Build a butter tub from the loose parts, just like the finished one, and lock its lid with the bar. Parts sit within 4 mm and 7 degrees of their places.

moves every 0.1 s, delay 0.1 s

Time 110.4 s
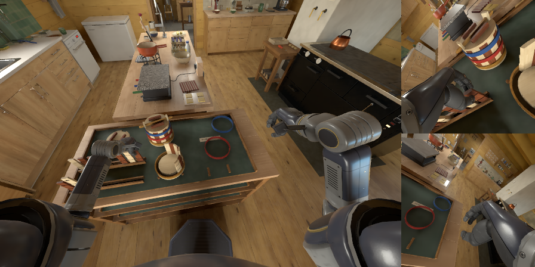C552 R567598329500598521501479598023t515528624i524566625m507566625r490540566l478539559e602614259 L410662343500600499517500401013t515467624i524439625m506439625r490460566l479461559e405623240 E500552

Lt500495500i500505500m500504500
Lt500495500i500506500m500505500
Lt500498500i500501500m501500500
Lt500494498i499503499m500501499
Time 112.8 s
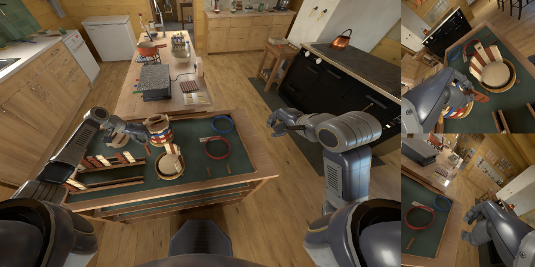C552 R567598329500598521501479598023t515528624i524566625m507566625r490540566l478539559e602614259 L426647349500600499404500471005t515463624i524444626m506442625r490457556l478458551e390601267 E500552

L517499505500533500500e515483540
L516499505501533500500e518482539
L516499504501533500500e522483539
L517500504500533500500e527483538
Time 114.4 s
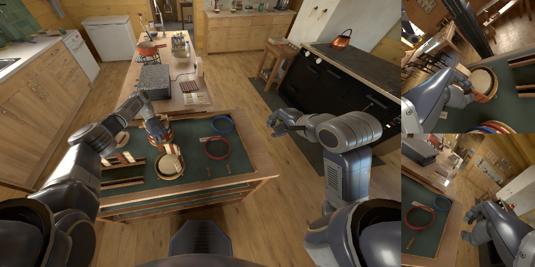C552 R567598328500598521501479598023t515528624i524566625m507566625r490540566l478539559e602615258 L441652354500600500443500582005t515463624i524444626m506442625r490457556l478458551e419586306 E500552

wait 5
L502499496498498499500
L504498493495496497500
L505500492495497497500
L504502493497499498500
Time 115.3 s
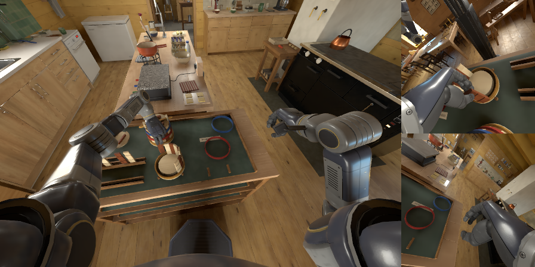C552 R567598328500598521501479598023t515528624i524566625m507566625r490540566l478539559e602615258 L442652353502600496440505580005t515463624i524444626m506442625r490457556l478458551e420586306 E500552

L503503495
L501503497499500499500
L500503498
L499503499
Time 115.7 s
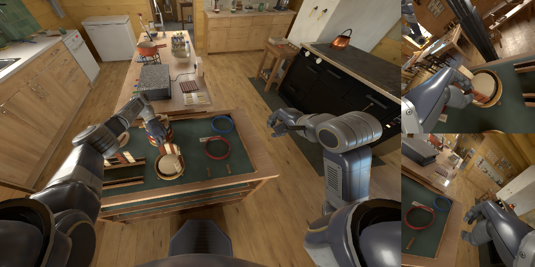C552 R567598328500598521501479598023t515528624i524566625m507566625r490540566l478539559e602615258 L443653351504600493440508579005t515463624i524444626m506442625r490457556l478458551e421587306 E500552

L498502501501501500500
L498501502
L501504499502502502500
L504508495504503503500
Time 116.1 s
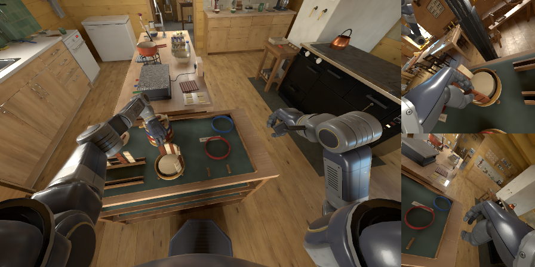C552 R567598328500598521501479598023t515528624i524566625m507566625r490540566l478539559e602615258 L443655352505600493440508580005t515463624i524444626m506442625r490457556l478458551e424587307 E500552

L504510493504503503500
L504509494503502502500
L503506496502501501500
L501503497501501500500
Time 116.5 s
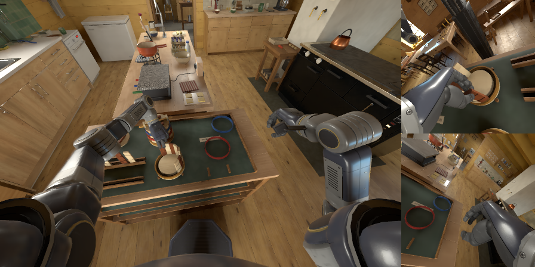C552 R567598328500598521501479598023t515528624i524566625m507566625r490540566l478539559e602615258 L445659351501600498443502582005t515463624i524444626m506443625r490457556l478458551e421590305 E500552

hold
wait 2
L500500499t501494499i499504499m500503499
L500500499500499500500t500501500i500501500m500501500
Lt500501500i500498500m500498500
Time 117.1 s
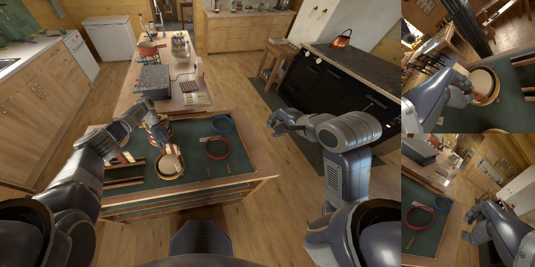C552 R567598328500598521501479598023t515528624i524566625m507566625r490540566l478539559e602615258 L445660351500600499444501583005t515463625i524444626m506442625r490457556l478458551e420590304 E500552

L500498499t500502500i500497500m500497500
L500488498t500503500i500496500m500495500e495493501
L499477498500498500500t500508500i500492500m500492500r500501502l500501501
L495477497500486500500t500507500m500495500r500504504l501502505
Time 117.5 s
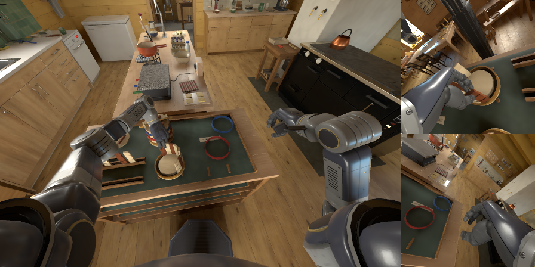C552 R567598328499598521501479598023t515528624i524566625m507566625r490540566l478539559e602615258 L445656351500600499443501582012t515466625i524440626m507438625r490457556l478458551e419589304 E500552

L490484496500473500500r500501505l500501504
L483492495500467500500r500501503l500501503
L478497494500467500500r500499504l500501504e467511470
L476499494500467500500l501501504e469510467
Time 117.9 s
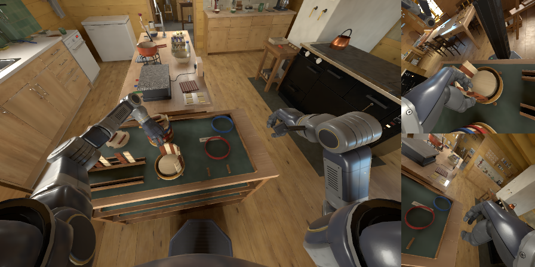C552 R567598328499598521501479598023t515528624i524566625m507566625r490540566l478539559e602615258 L440651350500600499416501554023t515472625i524434626m507434625r490459561l478460555e407591296 E500552

L477500494500466500500r500499503l501500504e473513464
L477500494500466500500r500500502e478514463
L477500493500467500500e481514462
L477499493500467501500r500501501e485513462
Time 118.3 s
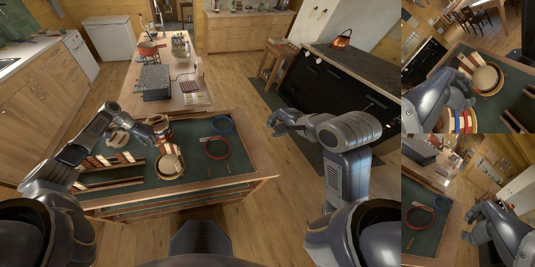C552 R567598328500598521501479598023t515528624i524566625m507566625r490540566l478539559e602615258 L429651348501600499400501507023t515472625i524434626m507434625r490458564l479461559e395596280 E500552

L477499494500467501500r500501501e489513462
L477499495500467500500e492512463
L477500494500467500500r500501501e495512464
L477500494500466500500e497512465
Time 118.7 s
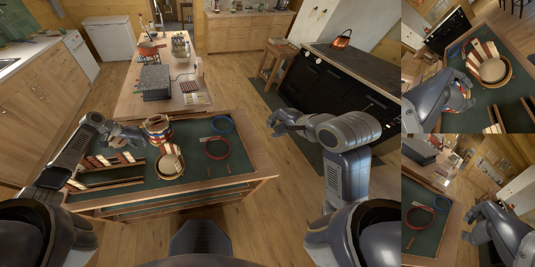C552 R567598329500598521501479598023t515528624i524566625m507566625r490540566l478539559e602615258 L419651346501600499409500458023t515472625i524434626m507434625r490460565l479461560e389602264 E500552

L477499494500466501500
L477499494500467501500
L477499494500467500500
L477500494500467500500
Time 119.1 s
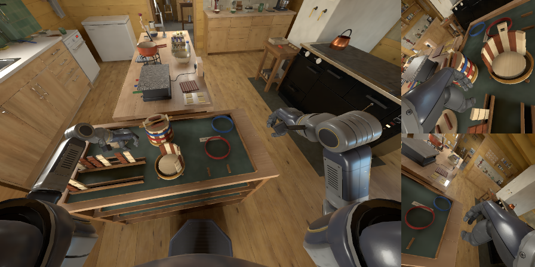C552 R567598329500598521501479598023t515528624i524566625m507566625r490540566l478539559e602614259 L409650343500600499441500419023t515472625i524434626m507434625r490460566l479461560e389607249 E500552

L478500494500467501500e507508480
L481503495500466501500e509509484
L485507496500467500500e513513489
L492513497500471500500e517518494
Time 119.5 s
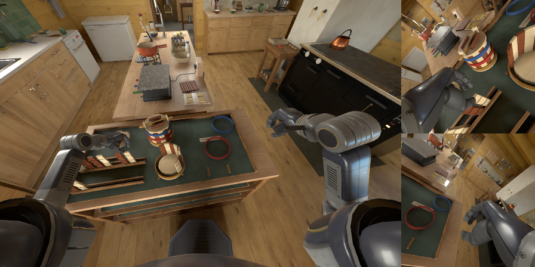C552 R567598329500598521501479598023t515528624i524566625m507566625r490540566l478539559e602615259 L400652342500600499488500401023t515472625i524434626m507434625r490460566l479461560e393612240 E500552

L497518498500476501500e519518498
L500521499500486501500e515513499
L500520499500495500500
L499513499500499500500
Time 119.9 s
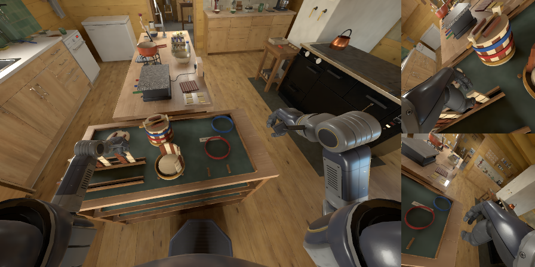C552 R567598329500598521501479598023t515528624i524566625m507566625r490540566l478539559e602615259 L398660341500600500516500401023t515472625i524434626m507434625r490460566l479461560e400619238 E500552

hold
hold
L501499498
hold
hold
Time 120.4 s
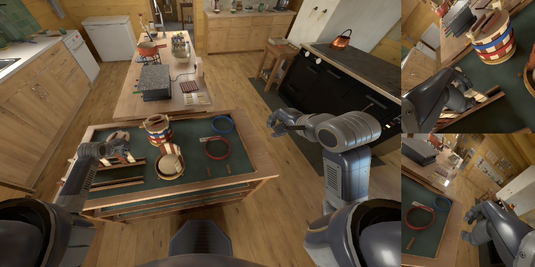C552 R567598329500598521501479598023t515528624i524566625m507566625r490540566l478539559e602615259 L398662341500600500517500401023t515472625i524434626m507434625r490460566l479461560e401620238 E500552

hold
Lt500494500i500507500m500505500
hold
Lt500494500i500507500m500505500
Lt500494500i500507500m500505500
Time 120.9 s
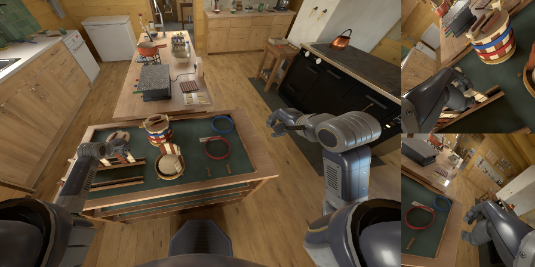C552 R567598329500598521501479598023t515528624i524566625m507566625r490540566l478539559e602615259 L398662341500600500517499401015t515469625i524439626m507438625r490460566l479461560e401620238 E500552

Lt500494500i500507500m500505500
Lt500494499i500507499m500505500
Lt500497499i499504499m500501500
Lt501492497i498504498m500502498r500500499l500500499
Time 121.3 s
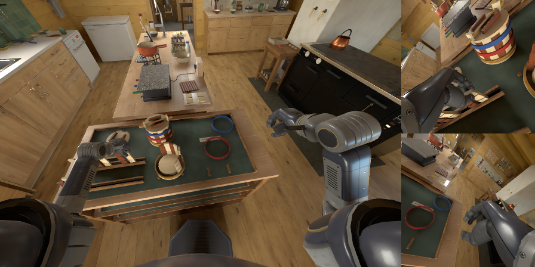C552 R567598329500598521501479598023t515528624i524566625m507566625r490540566l478539559e602615259 L398662341500600500517500401006t515465625i525445627m507442626r490460566l479461560e401620238 E500552

Lt501487496i498506498m499504498r500500497l500500497
Lt502486495i498507497m499505497
L500493499r500500497l501500497
L500480499m500506497r500500497l501499498
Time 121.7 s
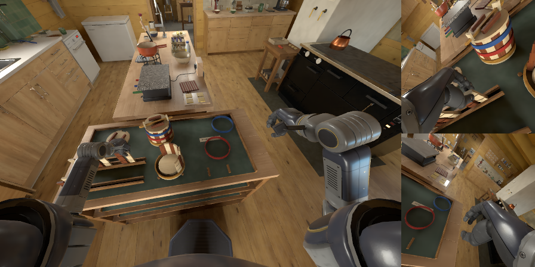C552 R567598329500598521501479598023t515528624i524566625m507566625r490540566l478539559e602615259 L398662341500600500517499401005t515464625i524445626m506442625r490460564l479461557e401620238 E500552

L500471500500504500500r500500497l501499498
L500468500500512500500
L504473500500521500500r500500497l500500498
L510483501500529500500
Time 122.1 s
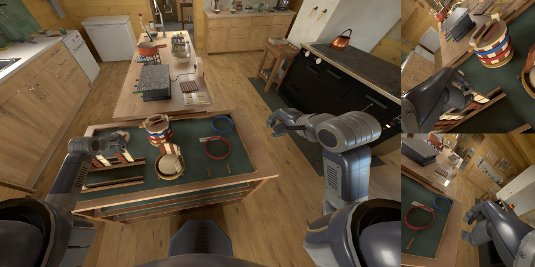C552 R567598329500598521501479598023t515528624i524566625m507566625r490540566l478539559e602615259 L398652341500600500509500400005t515463624i524445626m507443625r491460561l479460555e396616239 E500552

L516492502500533499500e483482511
L521497503500534499500m499505498r500499498l500499498e486484515
L523499503500535500500
L524499503500535500500
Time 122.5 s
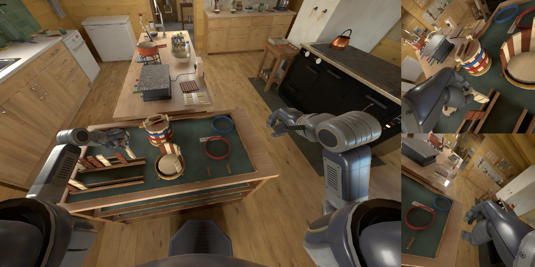C552 R567598329500598521501479598023t515528624i524566625m507566625r490540566l478539559e602615259 L405647342500600499463499407005t515463624i524445626m506443625r491460558l479460553e389608243 E500552

L524499503500534499500r499499499l500499499
L523500503500534499500
L523500503501534500500e499488532
L523499503501535500500r500498499e501486535
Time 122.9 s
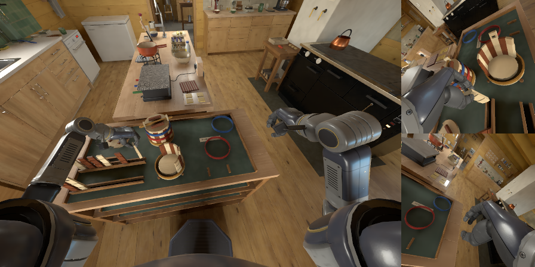C552 R567598329500598521501479598023t515528624i524566625m507566625r490540566l478539559e602614259 L414647344500600499422499438005t515463624i524445626m506443625r490459557l478458551e388604255 E500552

L523499502500535500500e505486538
L523499503500534499500e509487539
L523499503500534499500e513487539
L523499503500534500500e516486540
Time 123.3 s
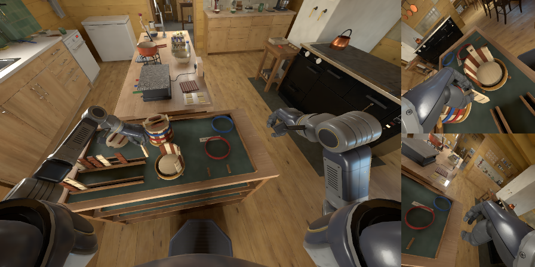C552 R567598329500598521501479598023t515528624i524566625m507566625r490540566l478539559e602615258 L424647346500600499401500485005t515463624i524445626m506443625r490457556l478458551e389598270 E500552

L522501503500534500500e519486539
L520503502500534500500e523488538
L514507501500529500500e522490530
L506512500500520500500
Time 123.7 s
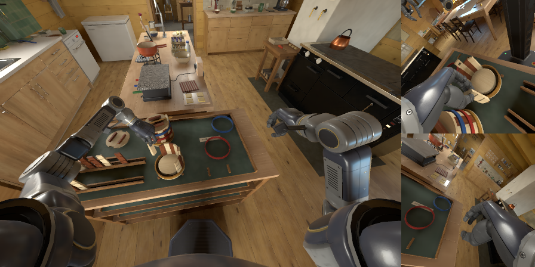C552 R567598329500598521501479598023t515528624i524566625m507566625r490540566l478539559e602614258 L434648347500600499407501536005t515463624i524445626m506443625r490457556l478458551e397592287 E500552

L501512498500511500500
L499506498
hold
hold
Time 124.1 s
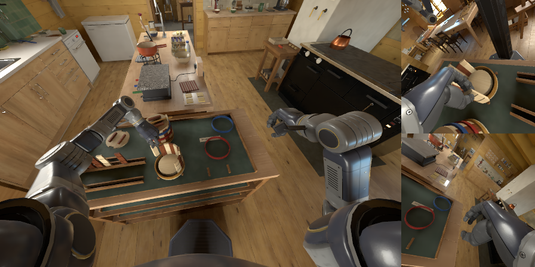C552 R567598328500598521501479598023t515528624i524566625m507566625r490540566l478539559e602615258 L435652348500600499416501554005t515463624i524445626m506443625r490457556l478458551e402591292 E500552

hold
hold
hold
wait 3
L501499498499498498500
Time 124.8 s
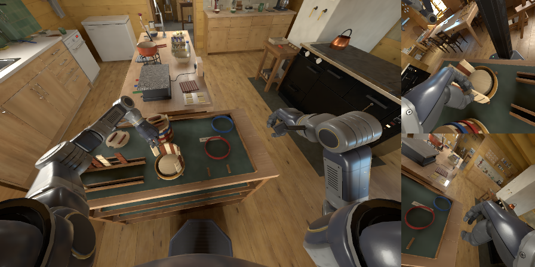C552 R567598328500598521501479598023t515528624i524566625m507566625r490540566l478539559e602615258 L435652348500600499416501554005t515463624i524445626m506443625r490457556l478458551e402591292 E500552

L503499498498496497500
L503499497497495496500
L503499497497495496500t501488496
L503500497497497496500
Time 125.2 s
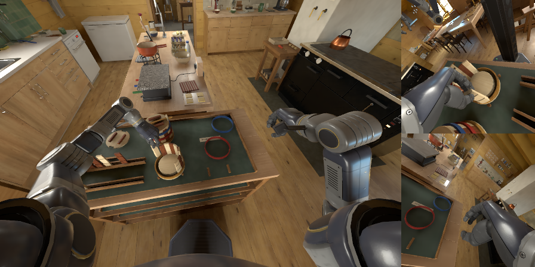C552 R567598328500598521501479598023t515528624i524566625m507566625r490540566l478539559e602615258 L436652347505600496413507548005t515463624i524445626m506443625r490457556l478458551e402592292 E500552

L503502497498499497500
L502503497499500498500
L501503498499500498500
L500503499
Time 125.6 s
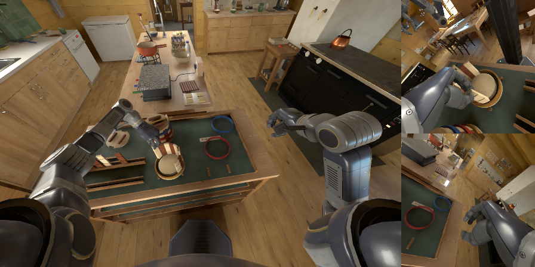C552 R567598328500598521501479598023t515528624i524566625m507566625r490540566l478539559e602615258 L437653346509599493412511547005t514463624i524445626m506443625r490457556l478458551e403594292 E500552

L500503500
L499502500
L498502501501501501500
L502505499503502504500
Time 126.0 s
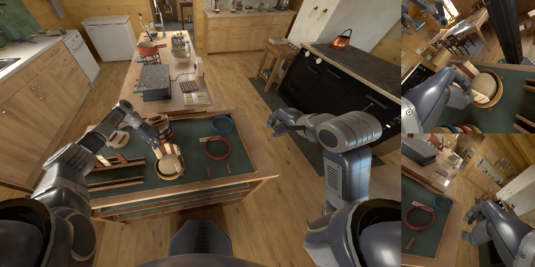C552 R567598328500598521501479598023t515528624i524566625m507566625r490540566l478539559e602615258 L437654347510599493412512547005t514463624i524445626m506443625r490457556l478458551e404594292 E500552

L507508497504503505500
L508509495503503505500
L507508496503502504500
L504506497502501503500
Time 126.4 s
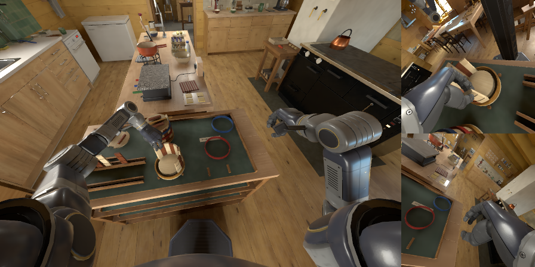C552 R567598328500598521501479598023t515528624i524566625m507566625r490540566l478539559e602615258 L439658346503600497414504551005t514463624i524445626m506443625r490457556l478458551e404595292 E500552

L501503498501501501500
L500501498
hold
hold
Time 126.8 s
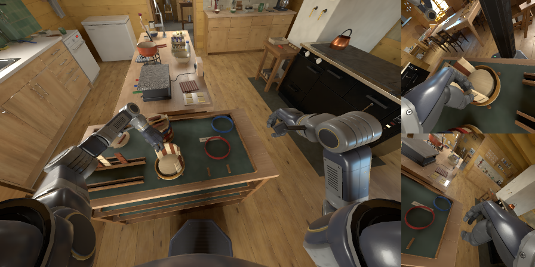C552 R567598328500598521501479598023t515528624i524566625m507566625r490540566l478539559e602615258 L440660346501600498414502552005t514463624i524445626m506443625r490457556l478458551e404596291 E500552

Lt501491497i499506498m500504498
L500499499500499500500t500497499i500502499m500502499
Lt500501500i500499500m500499500
L500497499500500500500t500502500i500497500m500498500
L500487499t500503500i500496500m500496500
L499477499500497500500t500504500i500496500m500495500e491490498
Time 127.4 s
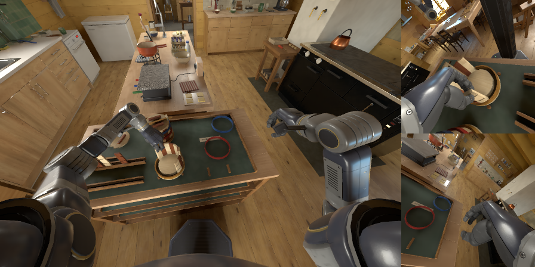C552 R567598328500598521501479598023t515528624i524566625m507566625r490540566l478539559e602615258 L440659346501600498414502551008t514465624i524443626m506441625r490457556l478458551e404596291 E500552

L492478498500485501500t501506500i500491500m500494500r500502504l501502502
L483485496500472501500r500501504l500501503
L475493495500466500500i500495500r500502507l501502506
L469497495500466500500l500501504
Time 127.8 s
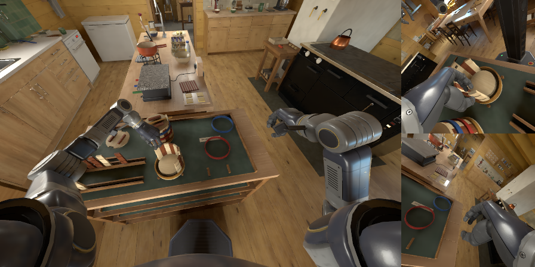C552 R567598328499598521501479598023t515528624i524566625m507566625r490540566l478539559e602615258 L436651345500600498405501531021t515471624i524435626m506435625r490459559l479459553e397595284 E500552

L468499494500466500500r500500504e483511461
L469500495500466500500r500500502l500500502e486510460
L469500495500466501500r500500502e490510462
L469500495500466501500l500500502e494510463
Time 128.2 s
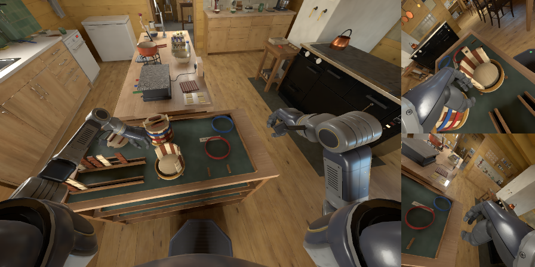C552 R567598329500598521501479598023t515528624i524566625m507566625r490540566l478539559e602615258 L423651344501600499402501480023t515472624i524434626m506435625r490459564l478460557e390600267 E500552

L468499495500466501500r500500502e497510464
L468499494500466501500e499509467
L469499494500466500500e501508469
L469499495500465500500e502508472
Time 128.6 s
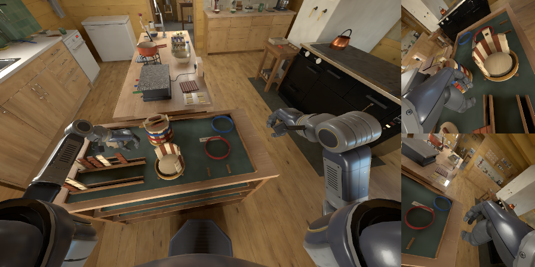C552 R567598329500598521501479598023t515528624i524566625m507566625r490540566l478539559e602615258 L409651342501600499425500434023t515472624i524434626m506435625r490459566l478460559e388605251 E500552

L469500495500465501500e504508476
L469500495500466501500e505507480
L470500496500466501500e506507484
L473503496500467501500e508509488
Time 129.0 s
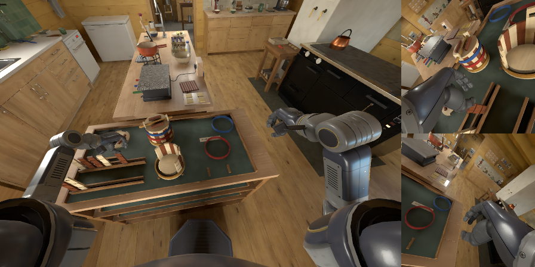C552 R567598329500598521501479598023t515528624i524566625m507566625r490540566l478539559e602614259 L395651340501600499468500405023t515472624i524434626m506435625r490459566l478460559e389608240 E500552

L483512497500470501500e512513492
L493521498500474500500e516517496
L499524498500485500500e514514498
L501521498500495501500
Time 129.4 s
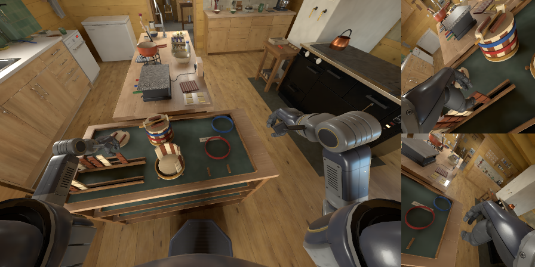C552 R567598329500598521501479598023t515528624i524566625m507566625r490540566l478539559e602615259 L387656339501600499512499401023t515472624i524434626m506435625r490459566l478460559e395614237 E500552

L501513499
hold
hold
hold
